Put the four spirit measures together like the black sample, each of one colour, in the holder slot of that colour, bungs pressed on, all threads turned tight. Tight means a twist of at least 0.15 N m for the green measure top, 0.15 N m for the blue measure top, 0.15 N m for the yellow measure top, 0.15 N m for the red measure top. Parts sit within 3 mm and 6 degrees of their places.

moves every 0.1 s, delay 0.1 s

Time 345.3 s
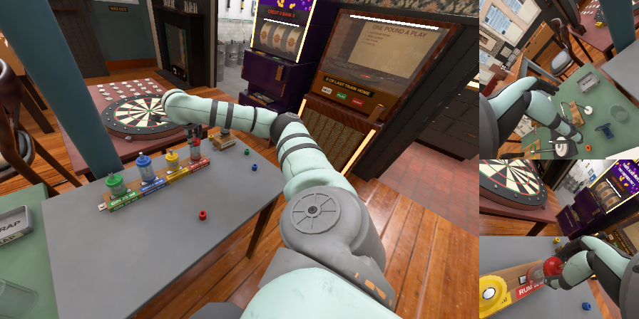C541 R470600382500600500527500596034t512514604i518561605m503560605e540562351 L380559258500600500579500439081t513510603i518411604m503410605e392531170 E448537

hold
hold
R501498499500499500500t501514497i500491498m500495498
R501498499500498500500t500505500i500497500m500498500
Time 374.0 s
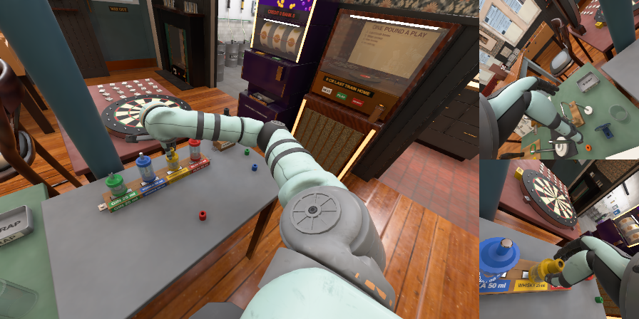C541 R453602366500600500483500599031t513518605i518561606m504561606e532568350 L380559258500600500579500439081t513510603i518411604m503410605e392531170 E448537

R501497499
R501493499
R501488499
R502481500
R504473501500499500500
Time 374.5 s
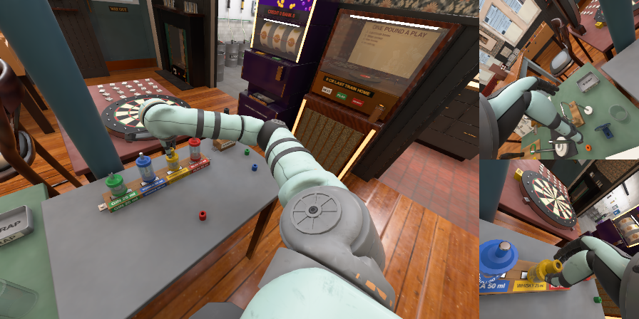C541 R453600366500600500483500599031t513518605i518561606m504561606e532567351 L380559258500600500579500439081t513510603i518411604m503410605e392531170 E448537

R510470504500495500500
R517470508500491500500
R525476512499488500500
R531483516499485500500
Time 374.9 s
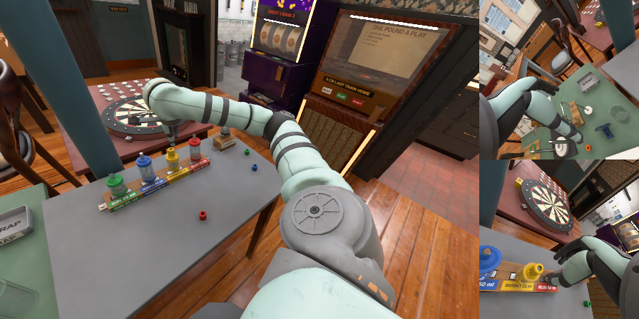C541 R458588368500600500476500597030t513518605i518561606m504561606e537560352 L380559257500600500579500439081t513510603i518411604m503410605e392531170 E448537

R534491517500484500500
R534496518500484500500e541498492
R534500518500483500500e541498489
R535504518500482500500e540495487
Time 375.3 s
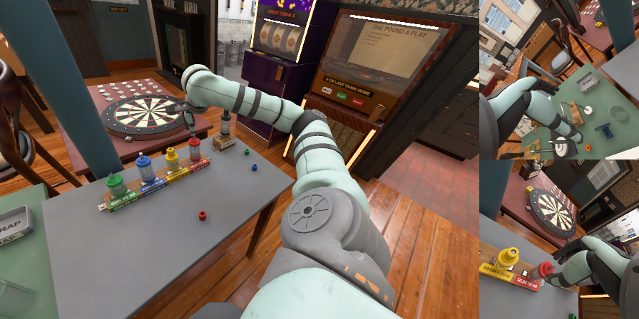C541 R471584376500600499453501588030t513518605i518561606m504561606e555557349 L380559258500600500579500439081t513510603i518411604m503410605e392531170 E448537

R535507517500483499500e534494487
R534509517500483499500e529498487
R534510517500483500500e526504487
R535512518501483500500e520513489
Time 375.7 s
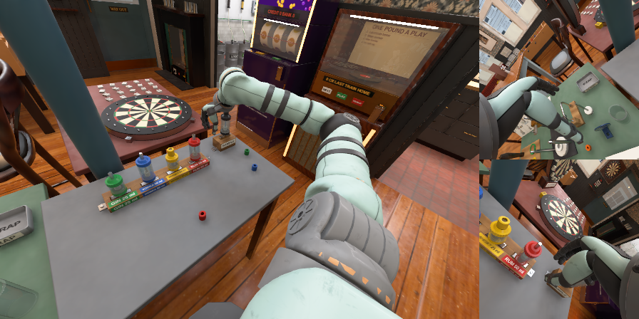C541 R486587384500600499431501573030t513518605i518561606m504561606e572555343 L380559258500600500579500439081t513510603i518411604m503410605e391531170 E448537

R536515518501483499500e514522491
R536517517500483499500
R535520517500483499500
R534521517501482499500
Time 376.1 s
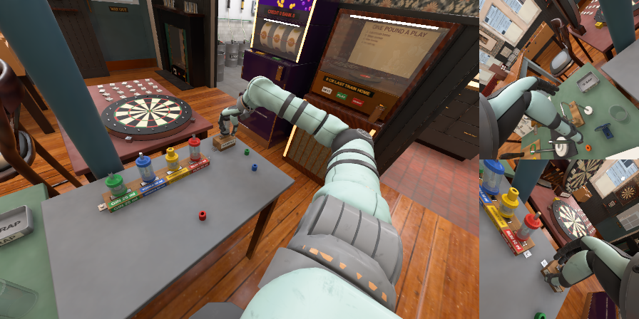C541 R502594393500600499415500552030t513518605i518561606m504561606e580563338 L380559258500600500579500439081t513510603i518411604m503410605e391531170 E448537

R533523516501483499500
R532526515500484499500
R526526513500487499500
R519525509501490499500
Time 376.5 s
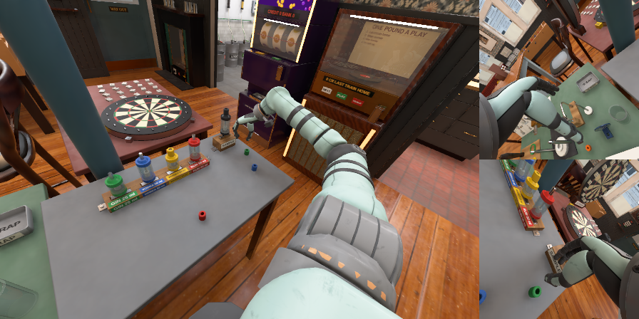C541 R517605401500600500404500529030t513518605i518561606m504561606e579573337 L380559258500600500579500439081t513510603i518411604m503410605e391531170 E448537

R512520505501493499500
R507515502
R503508499500499499500
hold
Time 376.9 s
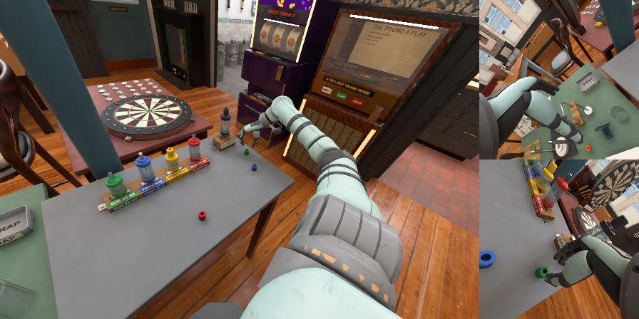C541 R523615404500600500402500518030t513518605i518561606m504561606e576578337 L380559258500600500579500439081t513510603i518411604m503410605e391531170 E448537

hold
hold
R500498499
R500500499
R499504499501500501500
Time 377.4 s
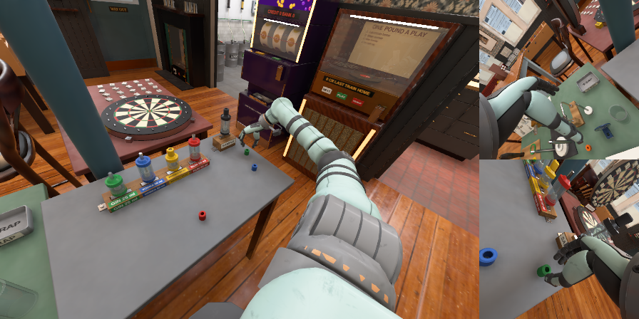C541 R523616404501600500402501518030t513518605i518561606m504561606e576578337 L380559258500600500579500439081t513510603i518411604m503410605e391531170 E448537

R499509499
R499512499
R500513498
R500510498
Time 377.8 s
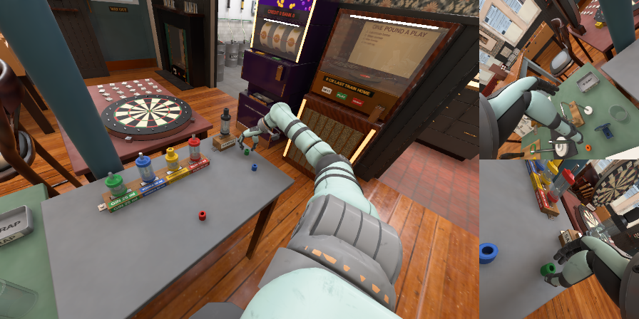C541 R523621404500600500402500518030t513518605i518561606m504561606e575581336 L380559258500600500579500439081t513510603i518411604m503410605e391531170 E448537

R500506499
R500502499
hold
hold
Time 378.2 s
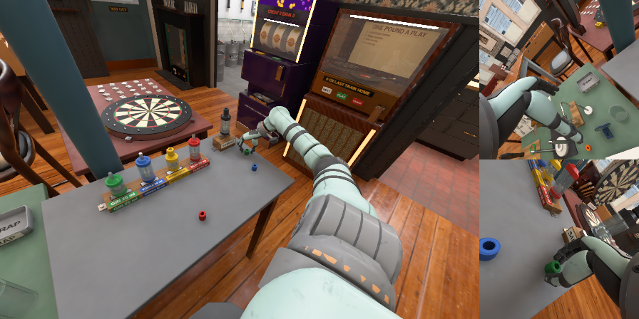C541 R522625404500600500402500518030t513518605i518561606m504561606e574583336 L380559258500600500579500439081t513510603i518411604m503410605e391531170 E448537

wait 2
Rt500506500i500495500m499494500
Rt500507500i500494500
R501498498i500494500m500494500
Rt500506500i500494500m500493500
Rt500505500i500494500m500494500
